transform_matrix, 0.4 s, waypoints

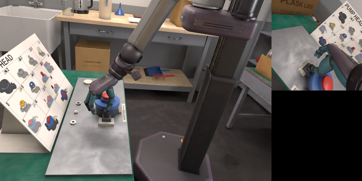R 391 402 81, 0 0 -100, 79 61 0, 38, tips 15 20 124, 23 73 126, 7 72 125, -10 40 66, -21 40 59. Camera 199 975 512, 11 -87 -49, -97 -19 12
matrix: -0.610 0.793 -0.003 0.391 0.793 0.610 0.003 0.402 0.005 -0.001 -1.000 0.081; gripper: 0.038; thumb: 0.015 0.020 0.124; index: 0.023 0.073 0.126; middle: 0.007 0.072 0.125; ring: -0.010 0.040 0.066; little: -0.021 0.040 0.059

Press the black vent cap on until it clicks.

matrix: -0.609 0.793 0.002 0.389 0.793 0.609 0.003 0.401 0.001 0.003 -1.000 0.075; gripper: 0.035; thumb: 0.015 0.022 0.125; index: 0.023 0.074 0.126; middle: 0.007 0.073 0.125; ring: -0.010 0.041 0.066
